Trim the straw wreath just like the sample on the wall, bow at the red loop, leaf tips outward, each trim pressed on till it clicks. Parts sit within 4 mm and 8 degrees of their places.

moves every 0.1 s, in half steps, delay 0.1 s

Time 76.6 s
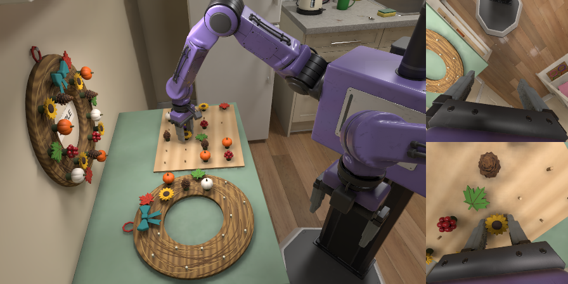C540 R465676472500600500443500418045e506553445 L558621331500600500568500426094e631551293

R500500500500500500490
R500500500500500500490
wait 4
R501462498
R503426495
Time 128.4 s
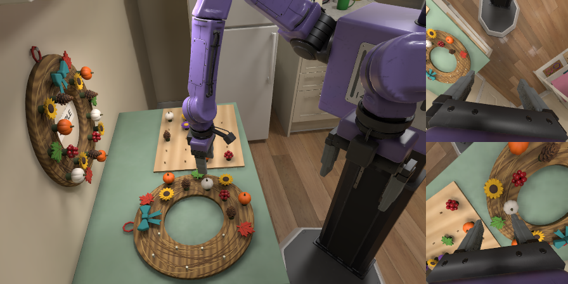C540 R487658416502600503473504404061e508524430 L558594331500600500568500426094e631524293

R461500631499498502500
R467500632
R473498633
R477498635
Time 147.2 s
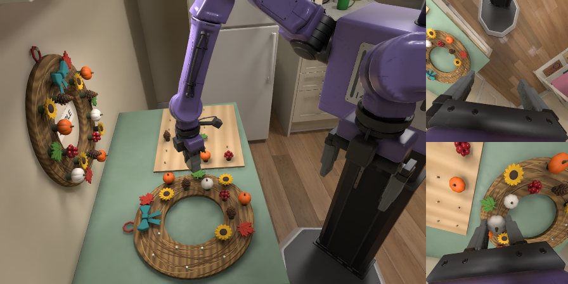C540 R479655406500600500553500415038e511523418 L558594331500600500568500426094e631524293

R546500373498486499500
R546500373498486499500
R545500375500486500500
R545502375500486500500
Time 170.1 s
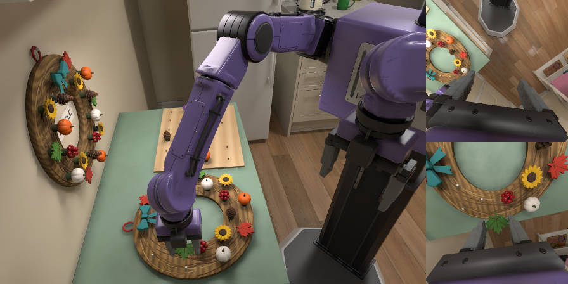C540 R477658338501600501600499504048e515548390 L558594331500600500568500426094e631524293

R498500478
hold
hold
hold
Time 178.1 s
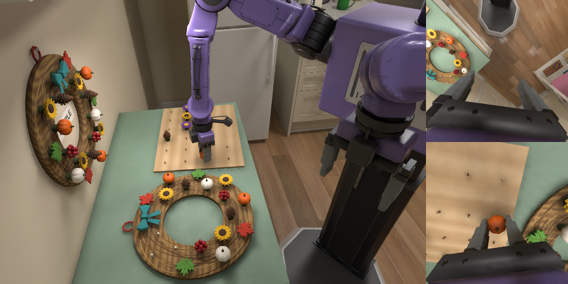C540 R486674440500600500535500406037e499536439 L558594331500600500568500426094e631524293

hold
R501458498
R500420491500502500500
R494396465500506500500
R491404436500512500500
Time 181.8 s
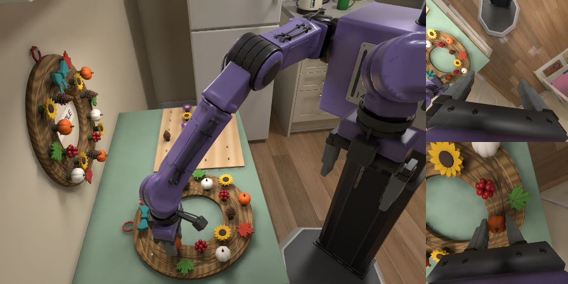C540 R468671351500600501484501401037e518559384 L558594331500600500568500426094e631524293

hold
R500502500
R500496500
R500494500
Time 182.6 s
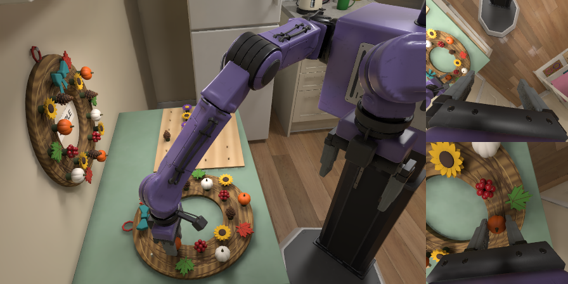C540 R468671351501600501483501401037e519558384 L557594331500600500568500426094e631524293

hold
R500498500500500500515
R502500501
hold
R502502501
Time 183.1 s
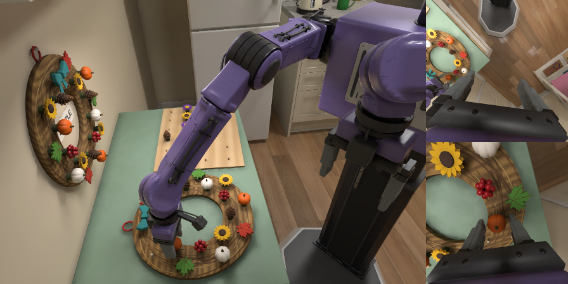C540 R467671351500600500483501401052e519558384 L557594331500600500568500426094e631524293

R500502500
hold
hold
hold
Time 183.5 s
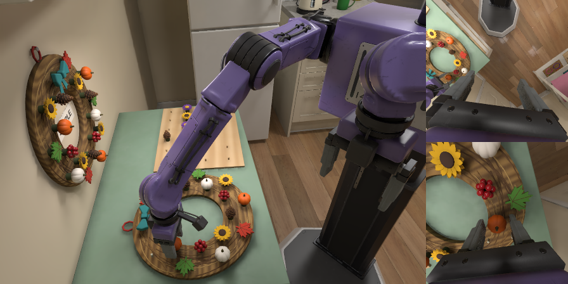C540 R468671351501600501484501401052e518558384 L557594331500600500568500426094e631524293

hold
R501466507e508472497
R499434520e515440501
R497420553500504500500e512414515
R497438591500508500506
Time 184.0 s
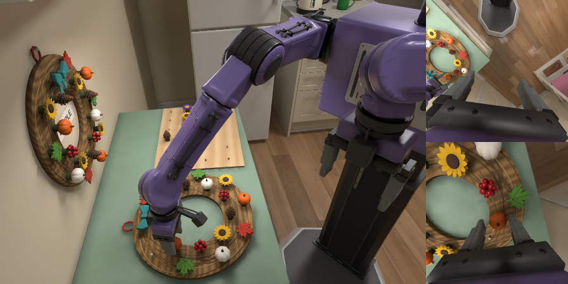C540 R467666352500600500484501401052e520554384 L557594331500600500568500426094e631524293

R497464622501510498500
R495484635501510498500
R495498639501512498500
R494500637502512501500
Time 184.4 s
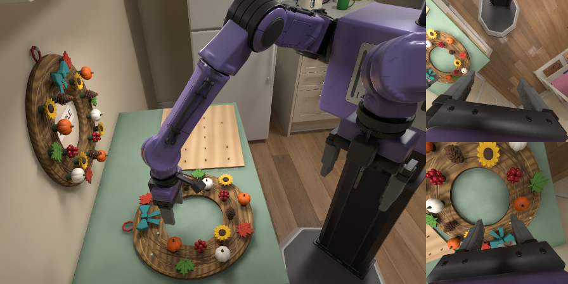C540 R467658371501600500478500402058e518540391 L558594331500600500568500426094e631524293

R496500636502512501500
R496500636502510501500
R496500636501510498500
R494500637501510498500
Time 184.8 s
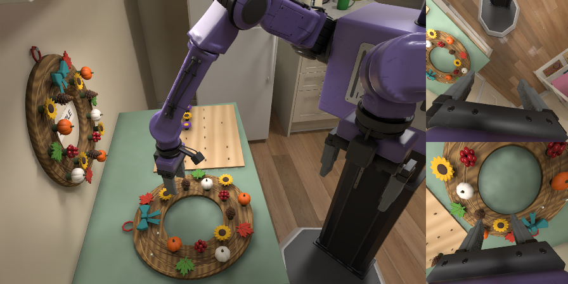C540 R467658396500600500471500404058e513533402 L558594331500600500568500426094e631524293

R494500637500512500500
R496500636500512500500
R497500634502512501500
R496498633502512501500
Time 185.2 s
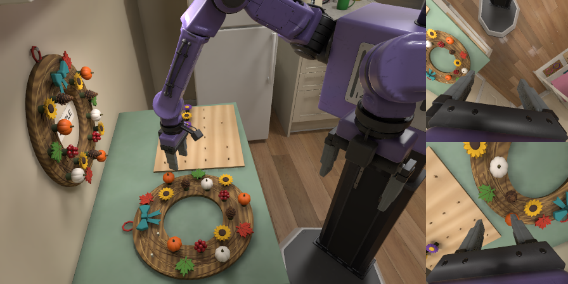C540 R466658421500600500465500406058e507530418 L557594331500600500568500426094e631524293

R496500636502510501500
R494500637500510500500
R494500637500510500500
R495500635500512500500e491510574
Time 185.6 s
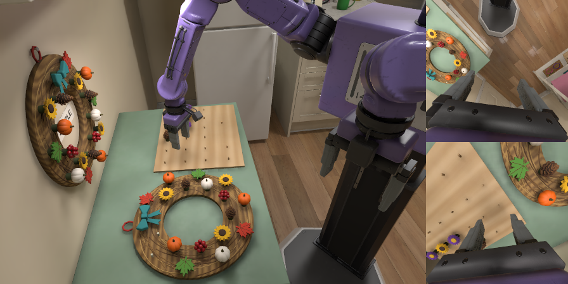C540 R465658445500600500459500409058e504529434 L558594331500600500568500426094e631524293

R496500636502512501500e494514571
R495502635502512501500
R496508633502512501500
R496516633500510500500
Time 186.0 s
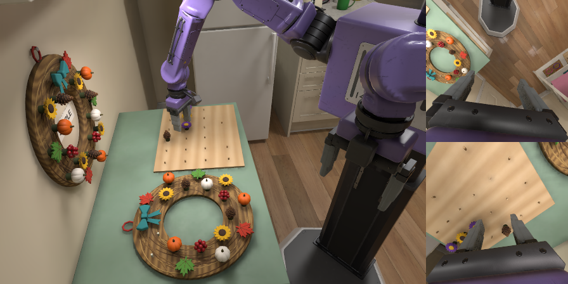C540 R465658470500600500452500412058e503531448 L558594331500600500568500426094e631524293

R496522633500510500500
R495524631500510500500
R495518613502510501500
R496512588502508501500
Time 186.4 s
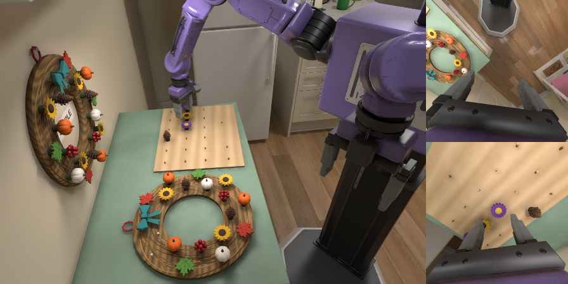C540 R464661494500600499446500416058e502539463 L557594331500600500568500426094e631524293

R498504551
R500500522
R500498504
hold
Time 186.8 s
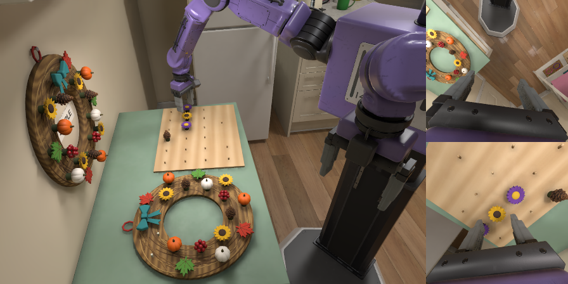C540 R464663506500600500443500418058e503543469 L557594331500600500568500426094e631524293

hold
hold
hold
R501528498
R502554496
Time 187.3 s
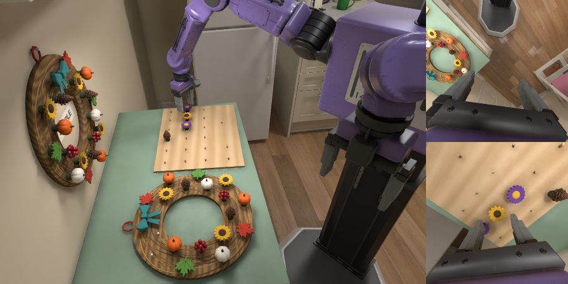C540 R464663506500600500443500418058e503543469 L557594331500600500568500426094e631524293

R501568498
R500558500
R500540500
R500522500
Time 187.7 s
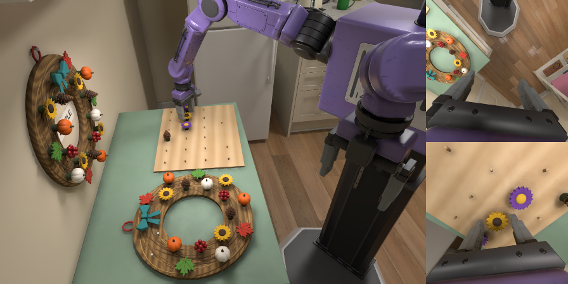C540 R464674506500600500443500418058e502551472 L557594331500600500568500426094e631524293

R501508498
R501502498
hold
hold
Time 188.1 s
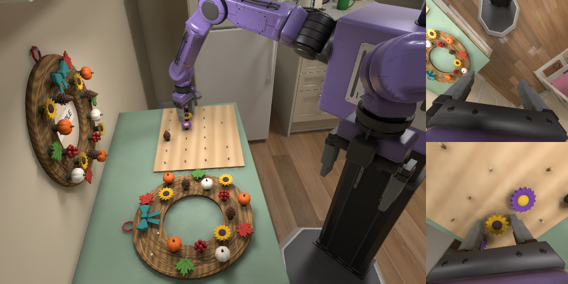C540 R464676506500600500443500418058e501554473 L558594331500600500568500426094e631524293

hold
R500498500500500500460
R500496500500500500460
R500496500500500500460
R500500500500500500490
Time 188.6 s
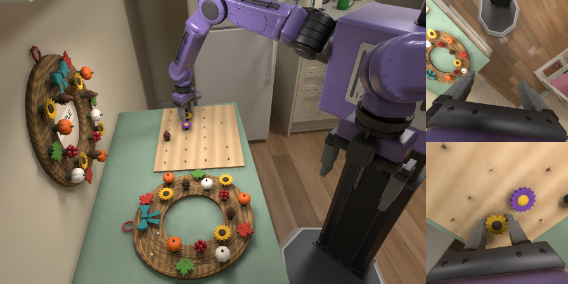C540 R464676506500600500443500418045e502553473 L558594331500600500568500426094e631524293

R500500500500500500490
R500500500500500500490
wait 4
R500470500
R500436496
R499406477
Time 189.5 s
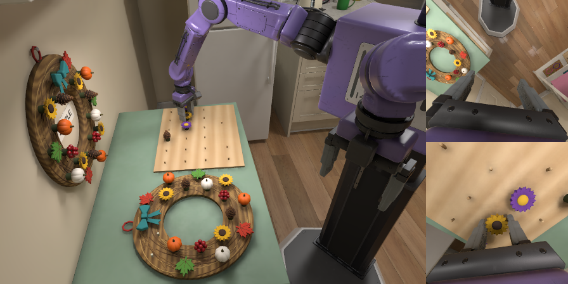C540 R464675506500600500443500418045e502553472 L557594331500600500568500426094e631524293

R499400450
R497424415501498498500
R494456386501496498500
R492486369
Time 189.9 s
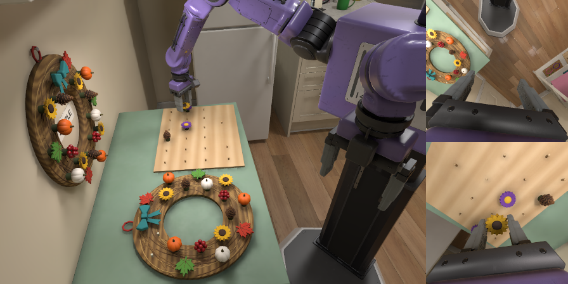C540 R463658498499600500444500417045e503538464 L558594331500600500568500426094e631524293

R492496365498496499500
R492500365498496499500
R495500364498494499500
R495500364
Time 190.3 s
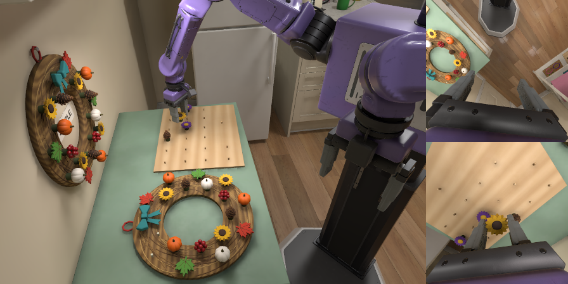C540 R461657474500600501446500416045e502532449 L557594331500600500568500426094e631524293

R495500364498496499500
R492500365500496500500
R492500365500496500500
R492500365500496500500
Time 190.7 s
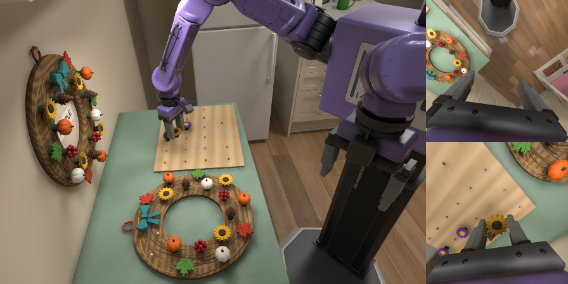C540 R460657450500600501448501415045e502531434 L558594331500600500568500426094e631524293

R492500365498496499500
R492500365498494499500
R491498367
R491498367499496502500
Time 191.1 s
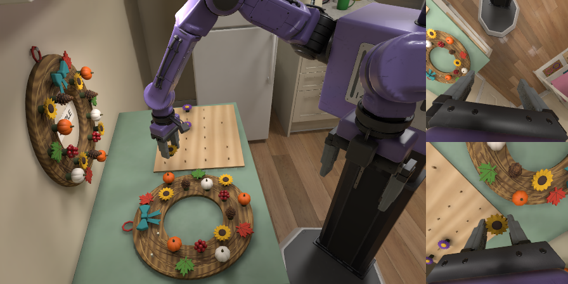C540 R458657425501600501450501413045e505533418 L558594331500600500568500426094e631524293

R492500365499496502500
R492500365
R492500365498494499500e526536430
R492500365e525540436
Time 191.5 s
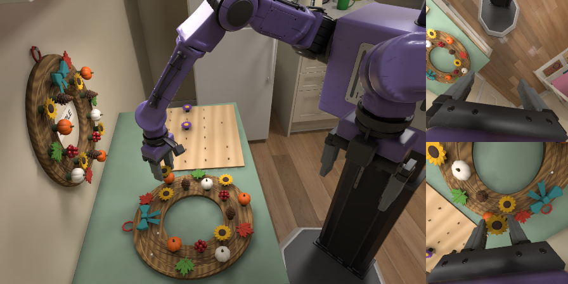C540 R456657401500600501452501412045e509537405 L558594331500600500568500426094e631524293

R494502366500494500500
R494504366499496502500
R492506365499496502500
R491508367497496501500
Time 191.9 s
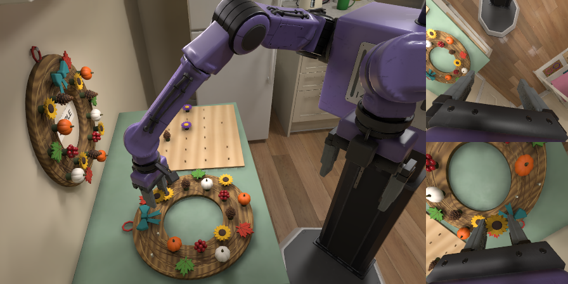C540 R454657376500600501455501411045e513545393 L558594331500600500568500426094e631524293

R492510369
R492508390497496501500
R494504416
R496502452
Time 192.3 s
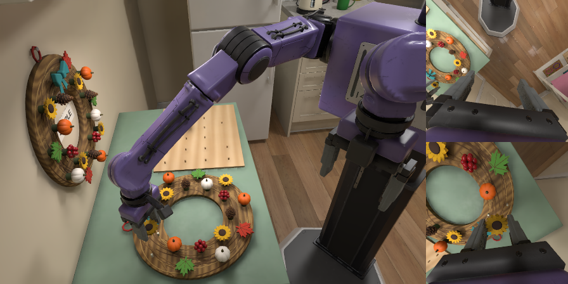C540 R453659352500600500457501410045e514559388 L558594331500600500568500426094e631524293

R498500478
R499500497500500500500
R500498500
hold
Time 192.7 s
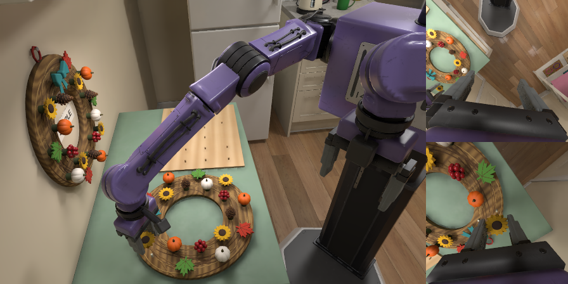C540 R452659346500600500458500409045e514564388 L558594331500600500568500426094e631524293

hold
hold
R502534501499498502500
R503564499497498501500
R503576499
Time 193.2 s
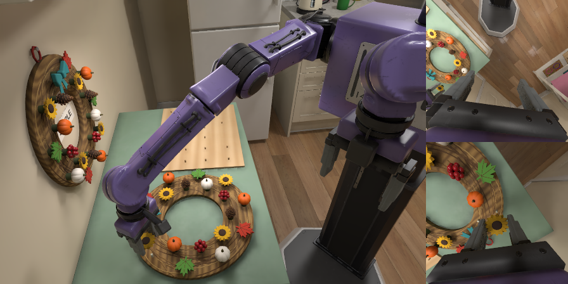C540 R452662346500600500458500409045e513565388 L558594331500600500568500426094e631524293

R499558497
R500542500
R502530501
R502530501
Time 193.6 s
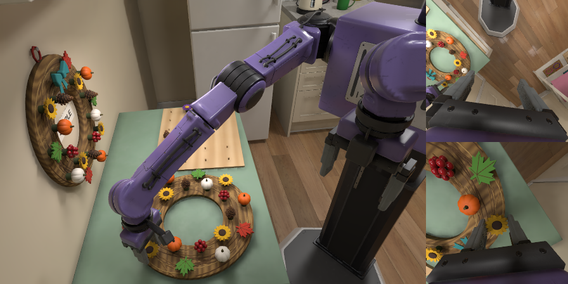C540 R452670346500600499459499409045e512576389 L558594331500600500568500426094e631524293

hold
hold
hold
hold
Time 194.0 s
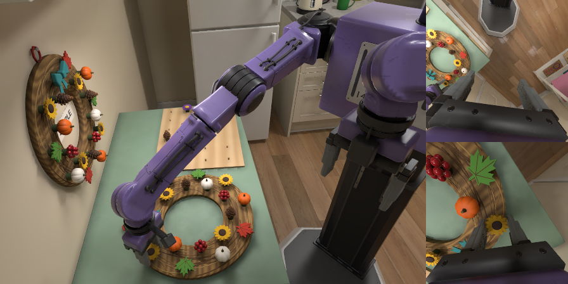C540 R453673346499600499459499409045e512579390 L558594331500600500568500426094e631524293

hold
R497504501
R497496501
hold
hold
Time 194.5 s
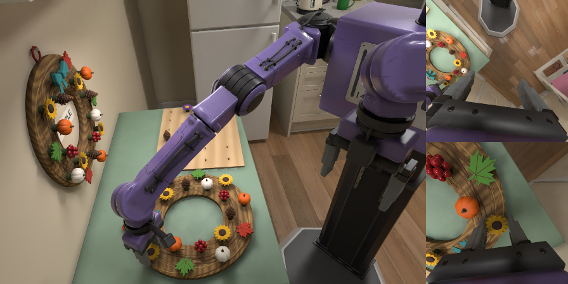C540 R453673346500600499459499409045e512578390 L558594331500600500568500426094e631524293

hold
R500494500
hold
hold
hold
